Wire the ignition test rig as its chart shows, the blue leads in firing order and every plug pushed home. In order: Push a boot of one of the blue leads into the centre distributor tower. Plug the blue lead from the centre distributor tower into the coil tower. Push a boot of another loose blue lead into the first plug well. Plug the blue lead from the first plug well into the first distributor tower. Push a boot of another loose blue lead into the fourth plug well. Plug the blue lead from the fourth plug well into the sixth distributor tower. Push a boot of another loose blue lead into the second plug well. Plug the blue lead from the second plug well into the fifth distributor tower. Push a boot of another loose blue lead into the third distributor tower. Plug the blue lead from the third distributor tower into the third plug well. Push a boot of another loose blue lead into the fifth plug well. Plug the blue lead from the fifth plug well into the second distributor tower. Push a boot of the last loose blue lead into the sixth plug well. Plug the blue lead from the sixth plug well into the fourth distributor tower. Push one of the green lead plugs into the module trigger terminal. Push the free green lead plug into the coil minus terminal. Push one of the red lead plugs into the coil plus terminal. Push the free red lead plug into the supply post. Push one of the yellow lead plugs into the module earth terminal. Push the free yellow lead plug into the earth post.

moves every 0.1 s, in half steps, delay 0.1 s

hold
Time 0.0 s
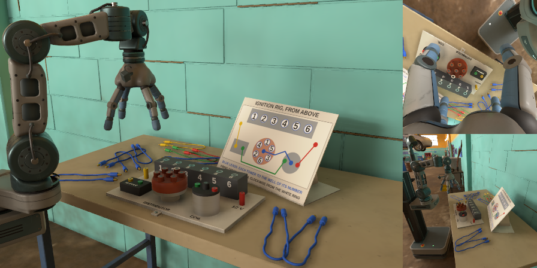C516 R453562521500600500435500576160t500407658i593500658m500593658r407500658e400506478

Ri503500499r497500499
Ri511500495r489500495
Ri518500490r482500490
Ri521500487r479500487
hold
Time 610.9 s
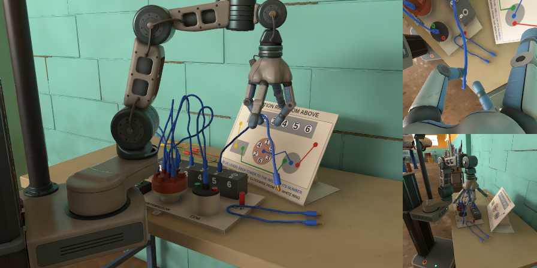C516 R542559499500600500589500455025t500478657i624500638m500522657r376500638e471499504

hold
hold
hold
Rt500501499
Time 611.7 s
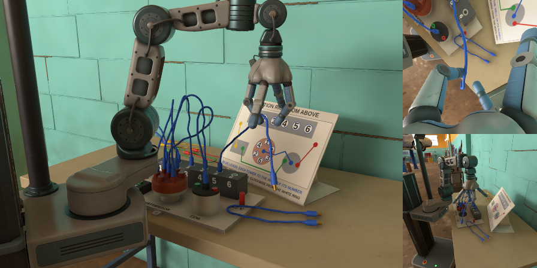C516 R542559499500600500589500455026t500478657i624500638m500522657r376500638e471499504

Rt500502500
hold
hold
hold
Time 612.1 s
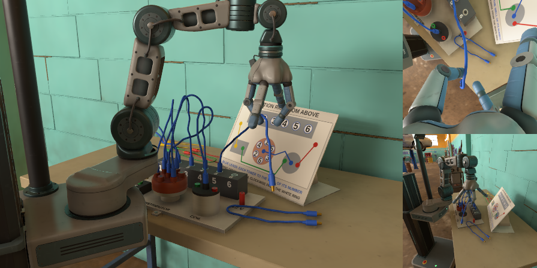C516 R542559499500600500589500455025t500478658i624500638m500522657r376500638e471499504

hold
Rt500502499
hold
hold
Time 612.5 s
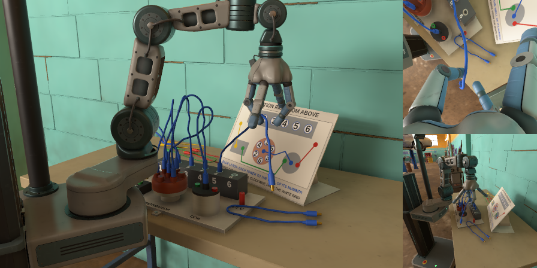C516 R542559499500600500590500455025t500478658i624500638m500522657r376500638e471499504

hold
hold
hold
hold
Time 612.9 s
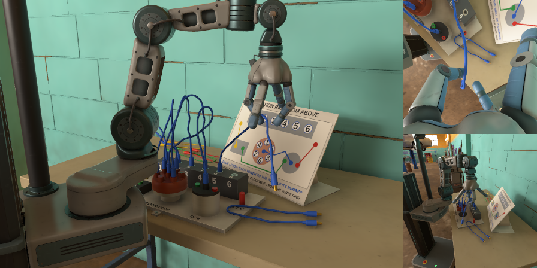C516 R542559499500600500590500455025t500478658i624500638m500522657r376500638e471499504

hold
hold
hold
hold
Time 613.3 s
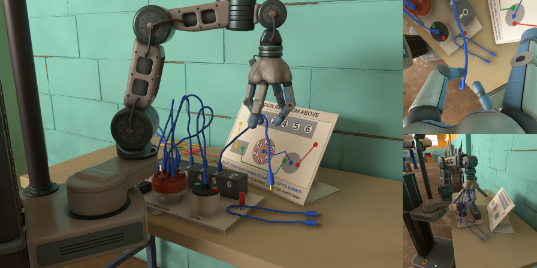C516 R542559499500600500589500455025t500478658i624500638m500522657r376500638e471499504

hold
R500512496500490500500
R499526490500478500500
R497534488500472500500
